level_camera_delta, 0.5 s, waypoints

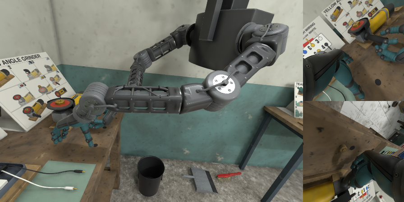R -245 368 548, -99 11 1, 7 71 -70, 34, tips 15 22 125, 24 71 125, 7 71 125, -10 40 66. L -237 374 400, 0 100 0, 97 -1 -23, 96, tips 15 12 123, 21 -106 124, 4 -106 125, -13 -107 122. Base. Camera 427, 4 43 90, 99 -10 0

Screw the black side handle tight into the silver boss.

R501498502610487498501t500500500i500500500m500500500r500500499 L501500500 B500500500
